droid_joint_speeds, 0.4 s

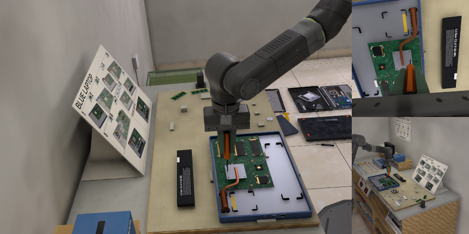R joints -52 48 61 0 71 117, 485 446 127, 0 0 -100, 91 42 0, 17. Torso joints 473. Base. Camera 226 1138 724, 42 -72 -55, -89 -44 -10

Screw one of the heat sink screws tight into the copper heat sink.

[0.00, -0.01, -0.02, 0.00, 0.03, -0.03, 1.00, 0.000, 0.000, 0.000, 0.000]
